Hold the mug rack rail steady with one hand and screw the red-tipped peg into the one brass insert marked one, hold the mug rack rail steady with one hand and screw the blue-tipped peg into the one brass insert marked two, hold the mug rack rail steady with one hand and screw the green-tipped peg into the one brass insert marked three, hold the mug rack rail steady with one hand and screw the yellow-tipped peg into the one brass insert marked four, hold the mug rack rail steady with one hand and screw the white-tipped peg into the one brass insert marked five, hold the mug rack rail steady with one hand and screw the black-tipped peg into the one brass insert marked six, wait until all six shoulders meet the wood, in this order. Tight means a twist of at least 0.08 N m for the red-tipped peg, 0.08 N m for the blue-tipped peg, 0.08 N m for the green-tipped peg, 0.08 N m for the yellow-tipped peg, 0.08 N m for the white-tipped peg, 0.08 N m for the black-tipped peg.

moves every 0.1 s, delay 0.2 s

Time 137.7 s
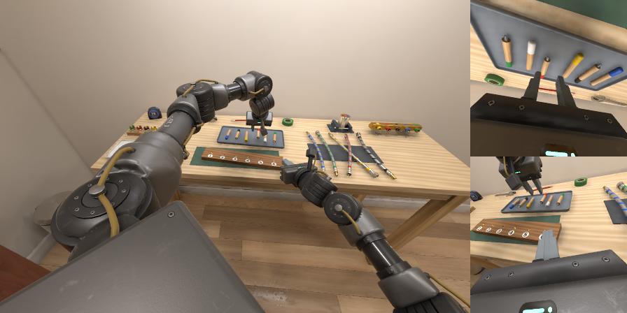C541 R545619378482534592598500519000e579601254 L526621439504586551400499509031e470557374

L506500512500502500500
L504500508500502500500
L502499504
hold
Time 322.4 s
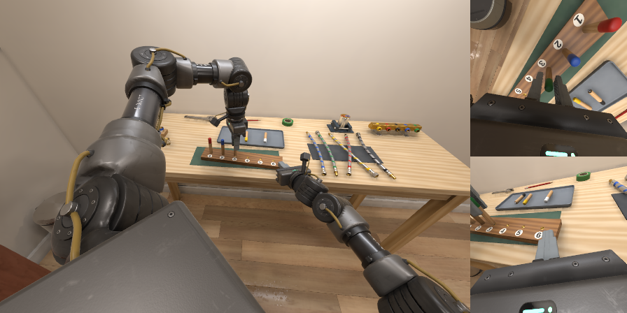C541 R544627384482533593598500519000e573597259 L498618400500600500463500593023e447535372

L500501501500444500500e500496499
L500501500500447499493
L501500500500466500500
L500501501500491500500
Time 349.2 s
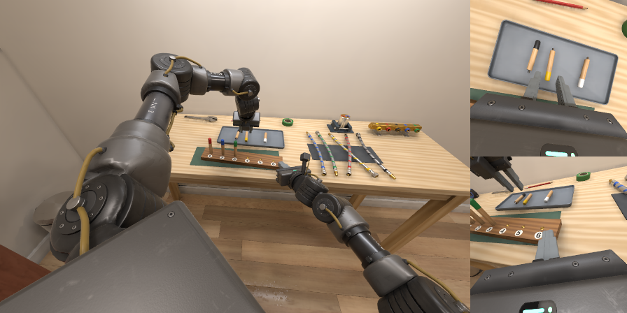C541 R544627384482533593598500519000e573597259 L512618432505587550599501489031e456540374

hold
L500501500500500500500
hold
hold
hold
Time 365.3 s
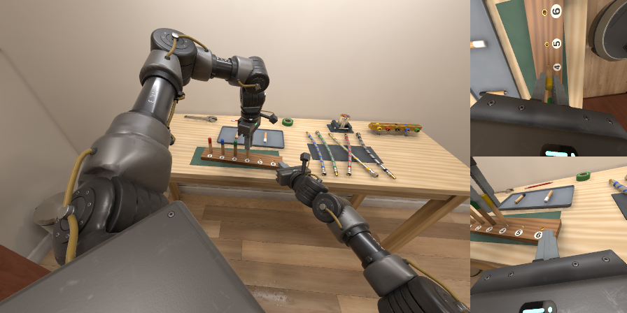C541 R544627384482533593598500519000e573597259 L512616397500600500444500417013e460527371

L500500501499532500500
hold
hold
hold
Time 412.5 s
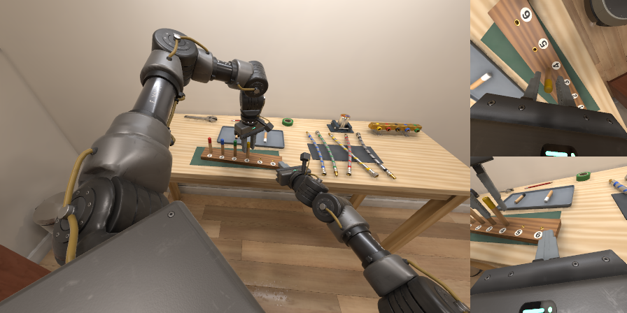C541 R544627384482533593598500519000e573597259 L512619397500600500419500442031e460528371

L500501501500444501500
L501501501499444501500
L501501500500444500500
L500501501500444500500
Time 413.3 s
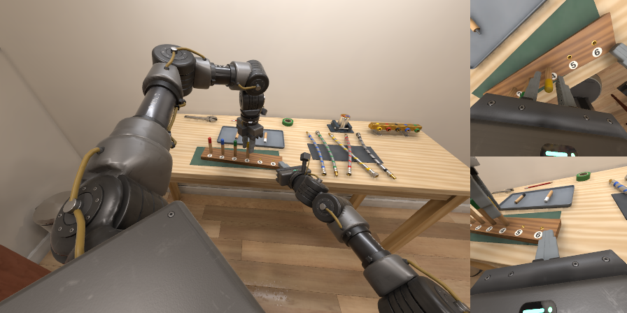C541 R544627384482533593598500519000e573597259 L512619397500600499554499416031e459535373

L504494508500487500500
L508489515502497500500
L511486520504499500500
L513485522508498498500
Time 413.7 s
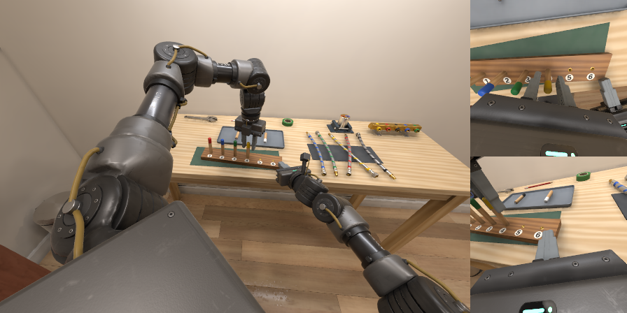C541 R544627384482533593598500519000e573597259 L513617399500600500588500453031e460534373

L513487522513496497500
L512492521516495497500
L513497521517495496500
L515500521517495495500
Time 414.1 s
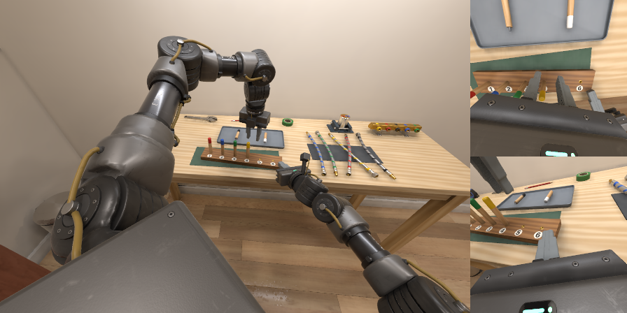C541 R544627384482533593598500519000e573597259 L518611408503599514590503458031e464531372

L516502521518495495500
L516505520518495495500
L516506519518495494500
L515508518517495494500
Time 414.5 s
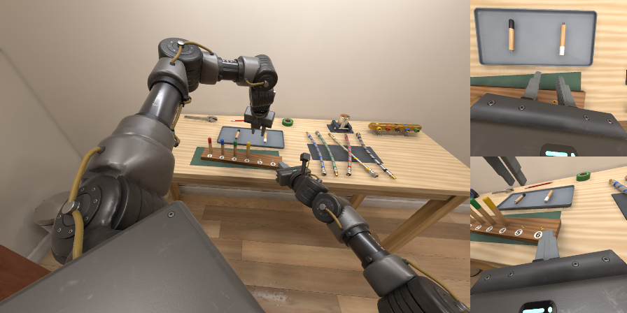C541 R544627384482533593598500519000e573597259 L524611417508592539594507466031e464532372

L514510517517496494500
L513511516517496493500
L512512515517496493500
L510514514516497493500
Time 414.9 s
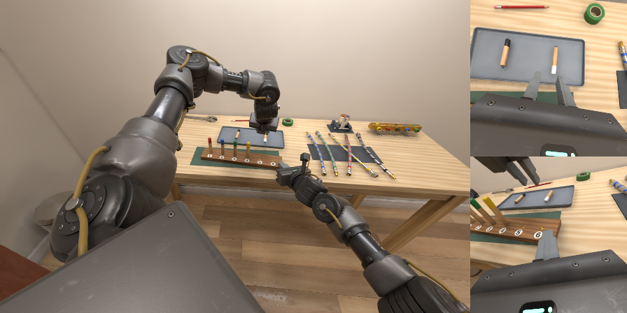C541 R544627384482533593598500519000e573597259 L531614424512578561596506474031e466536373

L509516513514497494500
L507514510510498496500e505520502
L504511507506499497500e500517502
Le497509501
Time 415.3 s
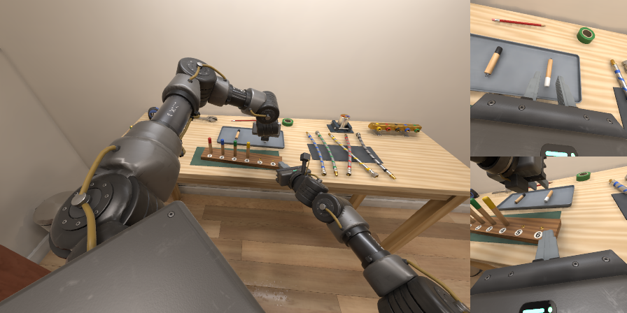C541 R544627384482533593598500519000e573597259 L535620429515562577598501480031e470543374

hold
hold
L501501501
L501502501
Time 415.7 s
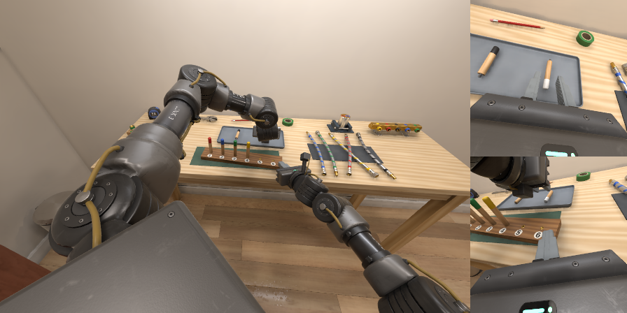C541 R544627384482533593598500519000e573597259 L535621431516559579598500481031e470547374

L501506503
L502509506
L503514509501500501500
L503518510
L503518509
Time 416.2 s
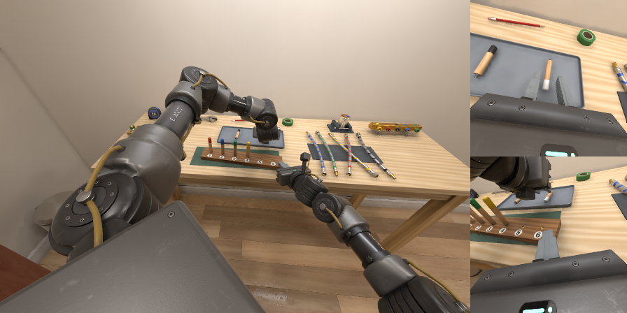C541 R544627384482533593598500519000e573597259 L536624432516559579598500481031e471548374

L502514507
L501509504e498510500
L500505501e494510501
hold
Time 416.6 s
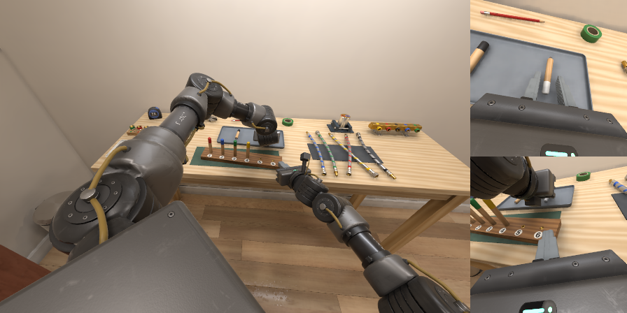C541 R544627384482533593598500519000e573597259 L537630435515558580598501481031e474553374

hold
L501501501
L501501501500500500493
hold
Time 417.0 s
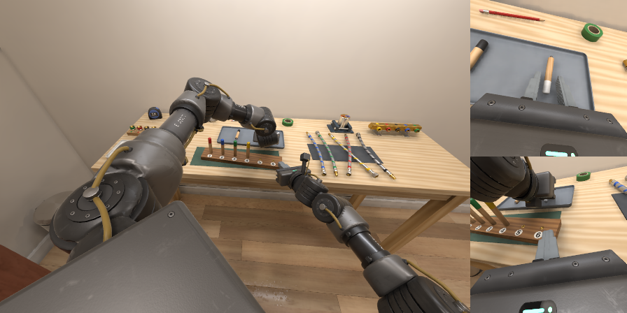C541 R544627384482533593598500519000e573597259 L537631435515558580598501481031e472555374

L500501501
L500501501499500500493
hold
L500501501500500500493
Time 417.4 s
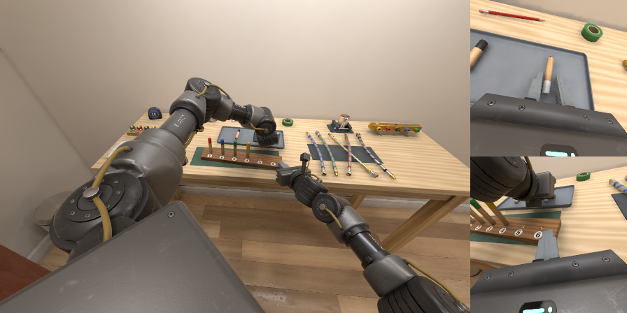C541 R544627384482533593598500519000e573597259 L537631436515558580598501481018e473555374

hold
L501501500500500500495
hold
L501501501500500500495
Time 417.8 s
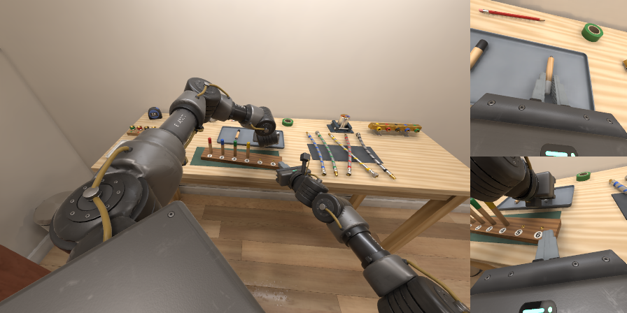C541 R544627384482533593598500519000e573597259 L537631436515558580598501481013e472555374

L500497501500500500504
L500490501
L500484501
L500483500
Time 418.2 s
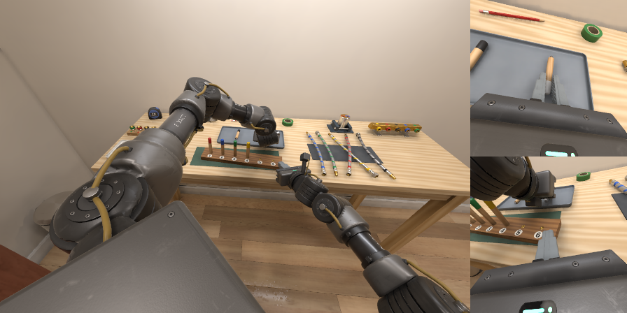C541 R544627384482533593598500519000e573597259 L537630436515558580598501481013e472555374

L501487500
L501495501
hold
hold
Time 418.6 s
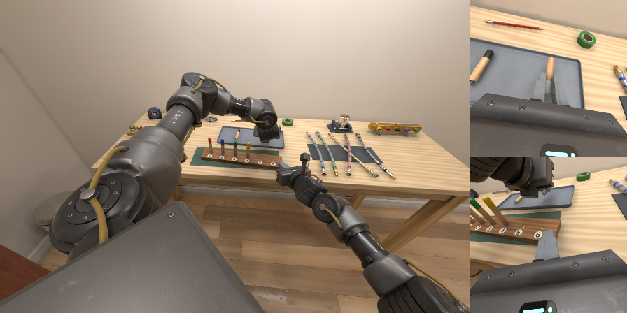C541 R544627384482533593598500519000e573597259 L537624435516558580598500481013e471552374

hold
L500499500499499498500
L501497499497498495500
L501494499494497492500
L500492498492496488500
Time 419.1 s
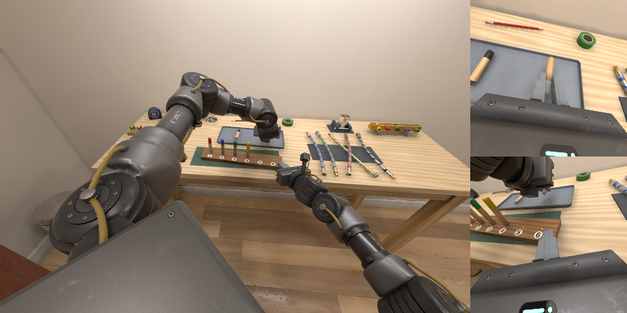C541 R544627384482533593598500519000e573597259 L537624436515558580598500481013e470552374

L499491496491495486500
L499491494490494486500
L500492493489494486500
L499492492489494486500e485495501
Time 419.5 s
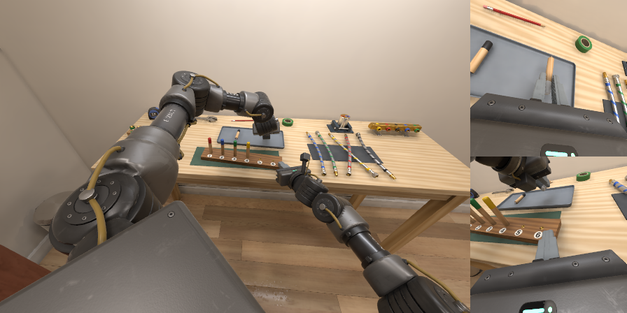C541 R544627384482533593598500519000e573597259 L537621434520563575598485487013e464551375

L498493491489494487500
L498494490488493487500
L498495490487493487500
L497495489487493488500
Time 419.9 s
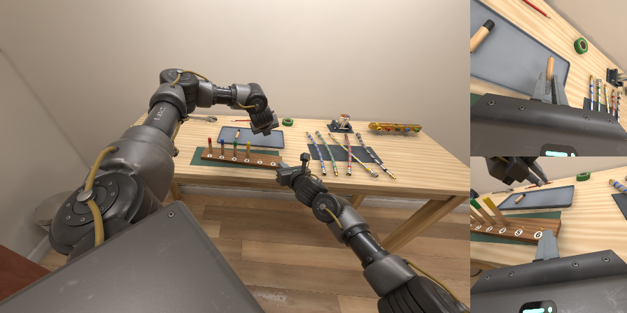C541 R544627384482533593598500519000e573597259 L536616430528570566592462501013e458549375

L497496489488492489500
L498496488488492489500
L497497488487492489500
L497497488486492489500
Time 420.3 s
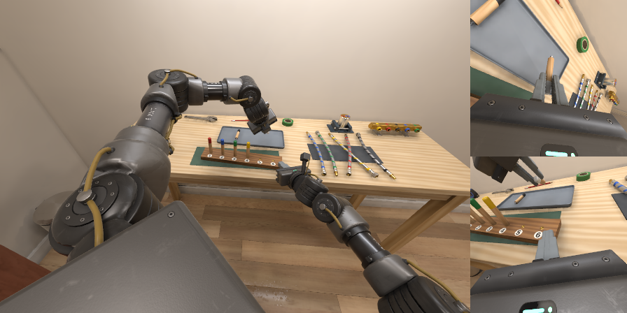C541 R544627384482533593598500519000e573597259 L535614425534576556583448520013e452549375

L496498488486492490500
L497498488486492491500
L497498488486491491500
L497498487486491491500
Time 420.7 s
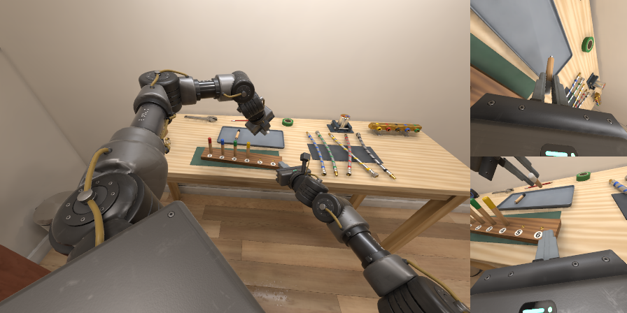C541 R544627384482533593598500519000e573597259 L533612420541580545571442540013e446550374

L496498487486491492500
L496499487485491492500
L497499487485491493500e491498498
L496500487485491493500
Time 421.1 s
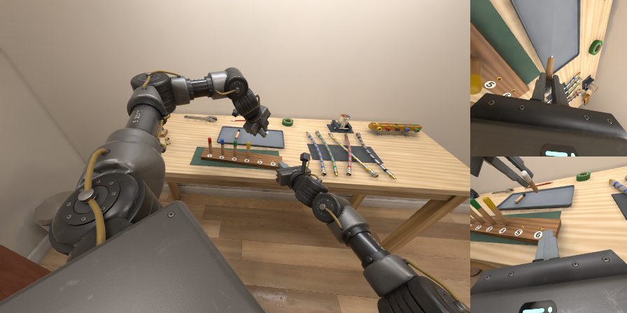C541 R544627384482533593598500519000e573597259 L531611414546582534556444561013e441550374

L497499487485491494500
L496500487484492494500
L496500487484492495500
L496501488484491495500
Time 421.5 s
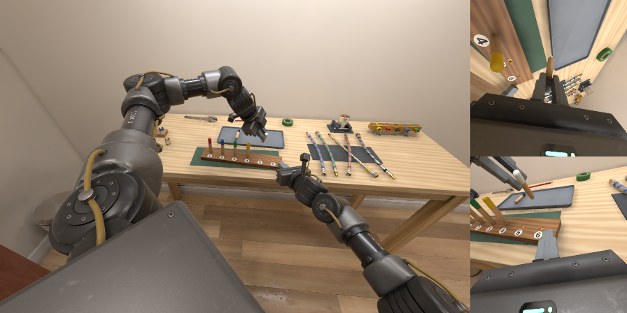C541 R544627384482533593598500519000e573598259 L530610408550584522541454579013e437551373

L496501487484491496500
L496502487484491496500
L496502487484491497500
L496504487484491498500
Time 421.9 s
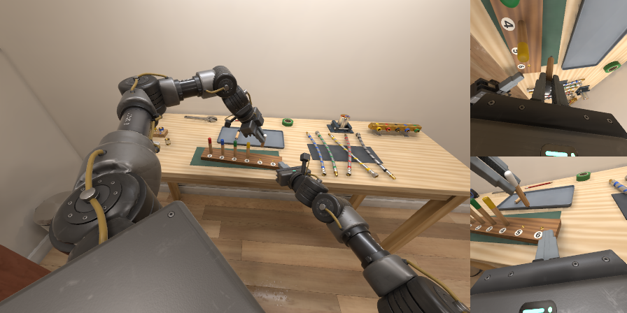C541 R544627384482533593598500519000e573598259 L528610403554584511529470591013e434552372

L496505488486493498500
L497507489489494498500
L498508492493496499500
L499506495
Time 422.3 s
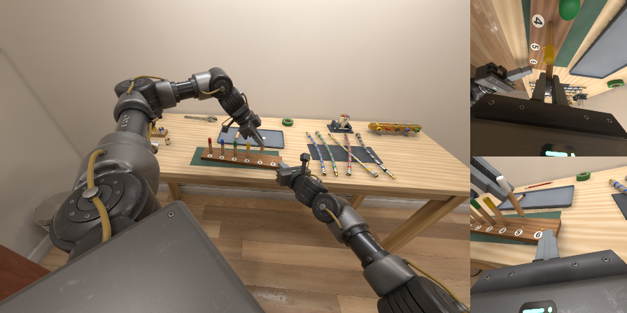C541 R544627384482533593598500519000e573598259 L526612397557582497515493599013e431553371

L499504498499500500500
L500502500499500500500
hold
hold
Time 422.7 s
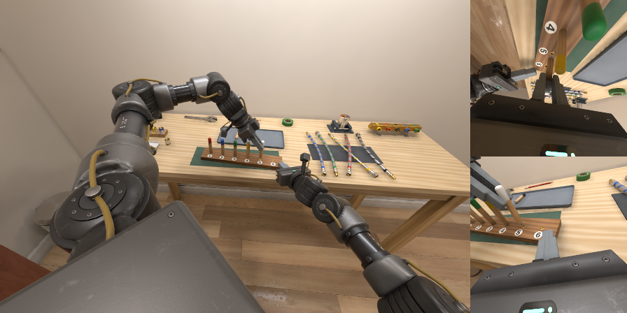C541 R544627384482533593598500519000e573598259 L525614394558582494511499599013e430555371

L500501501
L500502501
L500504501501500499500
L500505501
L500504501
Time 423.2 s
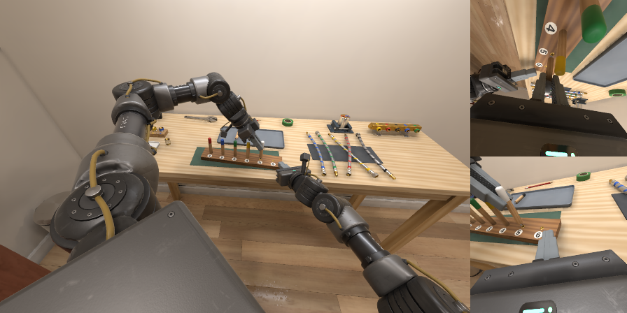C541 R544627384482533593598500519000e573598259 L525614394558581494511500599013e430555371

L500504501
L500504501
L500503501500501500500
L500502501500507500500
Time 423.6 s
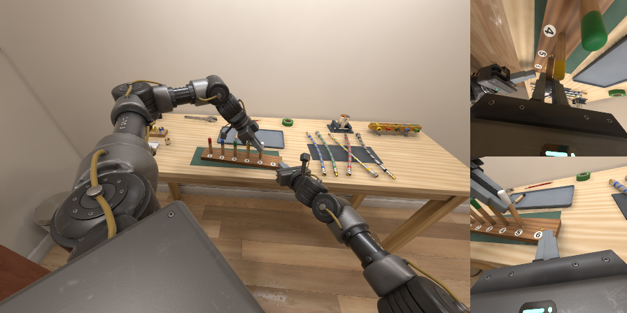C541 R544627384482533593598500519000e573598259 L525616394558581494511499599013e429556371

L500502501500513500500
L500502501500511500500
hold
hold
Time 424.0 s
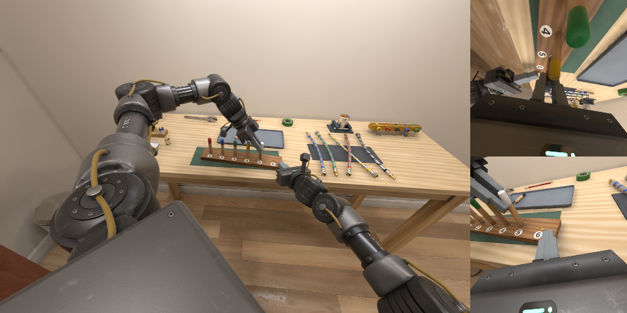C541 R544627384482533593598500519000e573598259 L525616394558581487523499597013e431555371

hold
L500502501500500500515
L500502501500500500510
hold
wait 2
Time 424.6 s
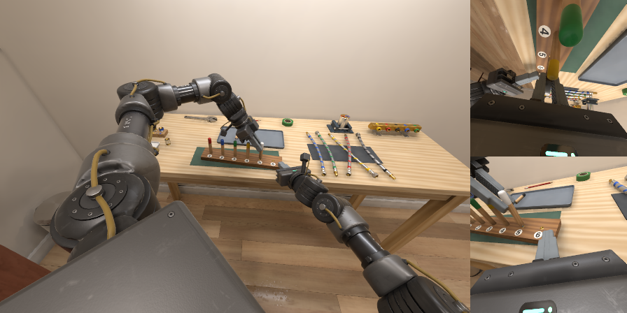C541 R544627384482533593598500519000e573598259 L525616395557581486524499597014e432555372

L501500500
L501500500501500502500
L501501501501500504500
L502501501502500508500
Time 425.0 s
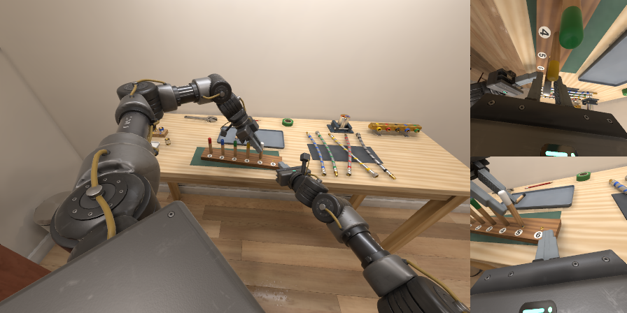C541 R544627384482533593598500519000e573598259 L525616394557581486524499597023e432555371

L501502501503500513500e522487506
L501501500504500516500
L502500500504500518500
L502501500504500519500e541478504
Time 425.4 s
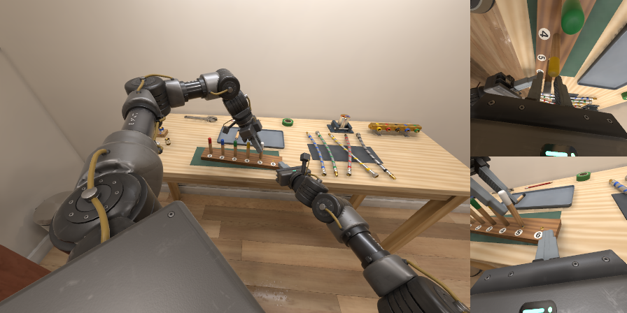C541 R544627384482533593598500519000e573597259 L525616394548587489525499597023e438553373

L502500500504500520500e545473502
L501499501504500519500e545473499
L501500501504500518500e543475496
L500500501503500515500
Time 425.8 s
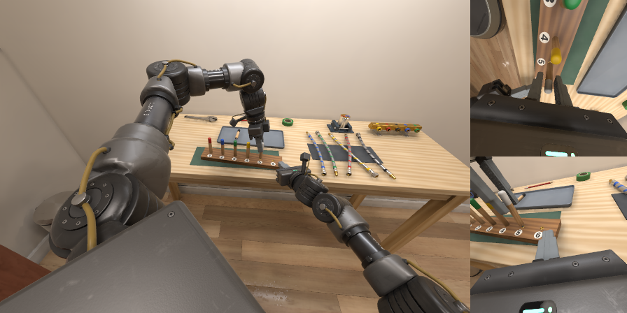C541 R544628384482533593598500519000e573598259 L525616394520598495525499597023e454544374

L500499501502500510500e526485495
L500500501502500506500
hold
hold
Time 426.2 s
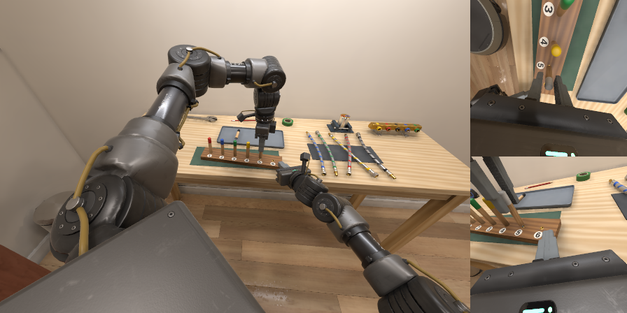C541 R544627384482533593598500519000e573597259 L525615394501600500525500597023e468535372

hold
L500502501499477500500e502492498
L500502501499454500500e502489497
L501501501500444500500e502493498
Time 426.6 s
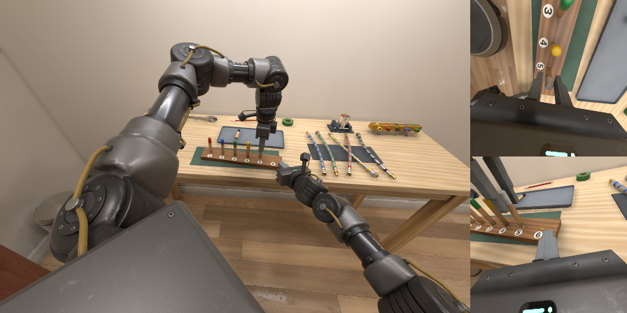C541 R544627384482533593598500519000e573597259 L525615394500600501525499597023e470534372

L501501501500447500493
L501501501500466500500e500501500
L500501501500490500500
L500500501500520500494
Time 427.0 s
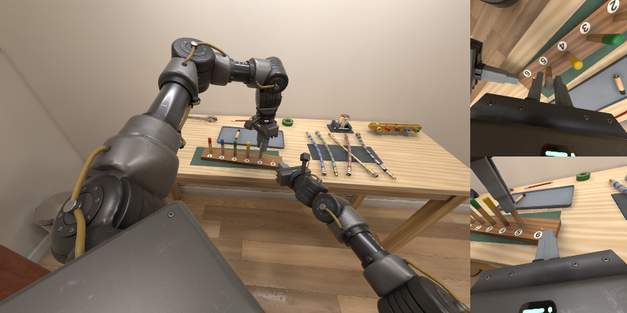C541 R544627384482533593598500519000e573597259 L525616394500600500449500586022e471532371

L500501501500544500500
L500501501500554500495e502490497
L500501501500556500500
L500501501500557500495
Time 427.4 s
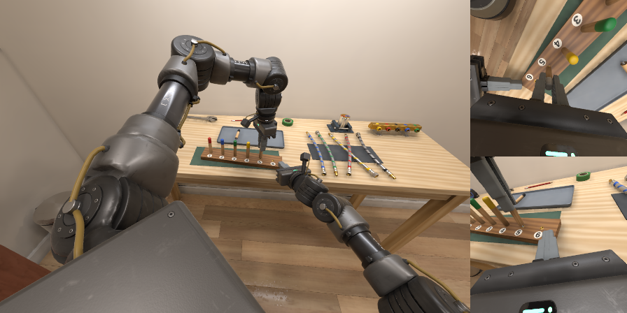C541 R544627384482533593598500519000e573597259 L525616394500600500483500599013e471531371

L500501501500556501504
L500501501500556501500e502498499
L500501501500556500500
L500501501500556500500e499502501
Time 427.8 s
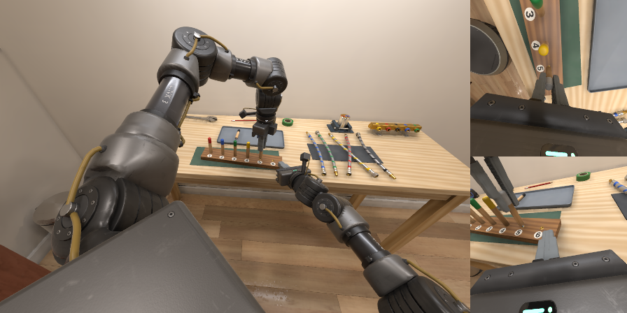C541 R544627384482533593598500519000e573597259 L525616394500600500562500579013e472527370

L500501501501556500500
L500501502500557500500e499500500
L501501502500556500500
L501501501501556500500e499502501
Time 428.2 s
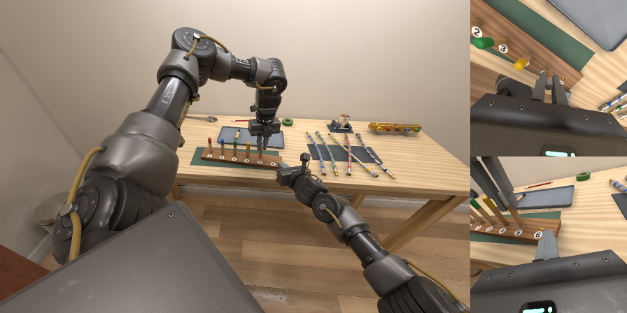C541 R544627384482533593598500519000e573597259 L525616394500600500598500518013e472527370

L501501501501557500500
L501501502500557500500e499501500
L501501501500556500500
L501501501500556500500e498503501
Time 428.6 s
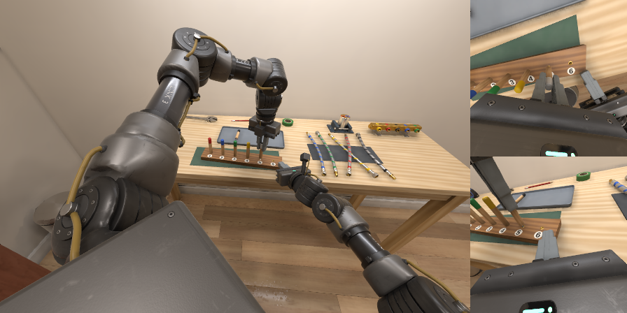C541 R544627384482533593598500519000e573597259 L525616394500600500573500431013e472527370

L501501501500556500500
L501501501500556500500e499500500
L501501501500556500500
L501501501500557500500e499500500
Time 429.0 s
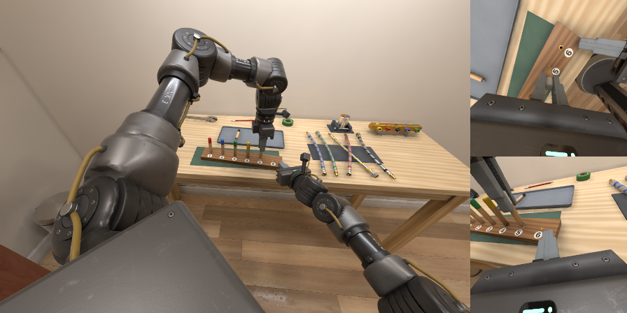C541 R544627384482533593598500519000e573597259 L525616394500600500499500400013e472527370

L501501501500556500500e499502501
L501501501500556500500
L501501501500553500500
L501501501500534500500
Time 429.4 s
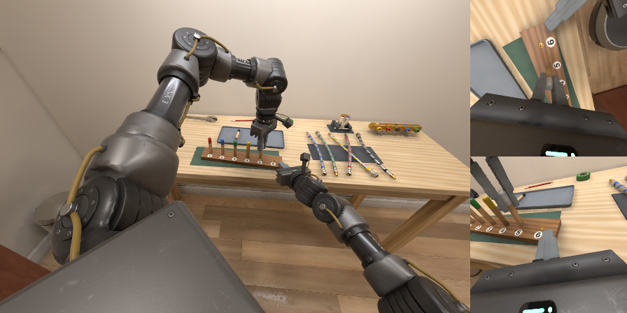C541 R544627384482533593598500519000e573598259 L525616394500600500426500433013e472527370

L501501501500512500500
hold
hold
L501501501500499500514
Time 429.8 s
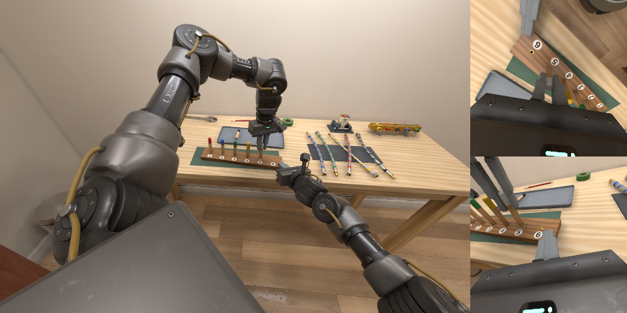C541 R544627384482533593598500519000e573597259 L525616395500600500405500468013e473526369

L501501501500495500510
L501501501500476500500
L500501501500456500500
L500501501500446500500
L499501501500444500500
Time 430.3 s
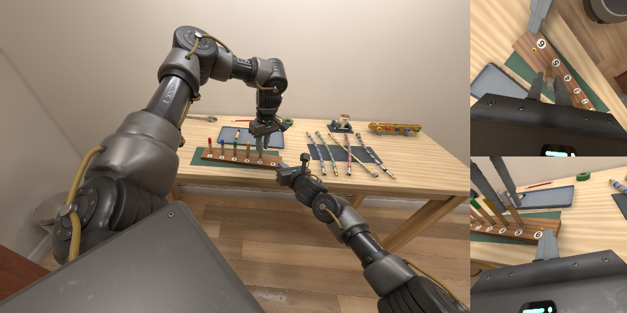C541 R544627384482533593598500519000e573597259 L525616394500600500415500447023e473526369

L500501500500445500500
L500501501500444500500
L501501501500445500500e499505501
L501501501500444500500e500498499
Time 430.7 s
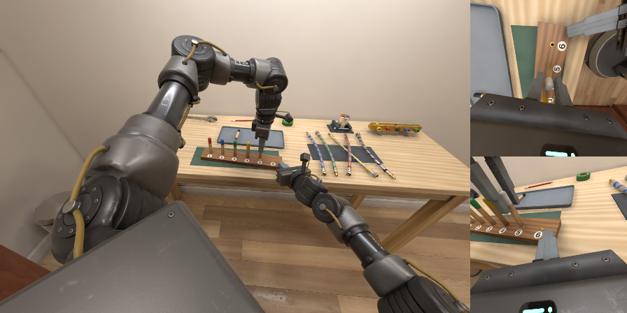C541 R544627384482533593598500519000e573597259 L525616394500600500481500402023e471531371

L501500500500444500500
L500500500500444500500e499502501
L500502501500444500500e500499500
L500501501500444500500
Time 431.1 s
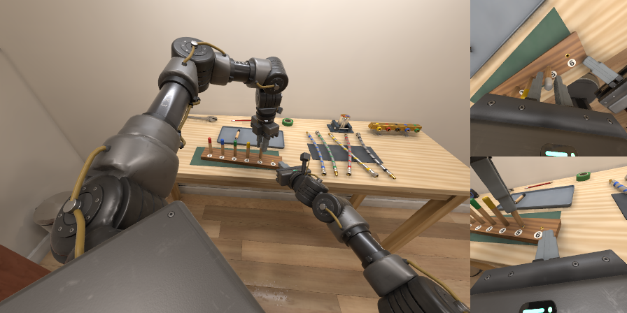C541 R544627384482533593598500519000e573597259 L525616394500600500560500420023e471532371

L501500500500444500500e501498499
L501501501500445500500
L501501501500445500500e501497499
L500501501500444500500
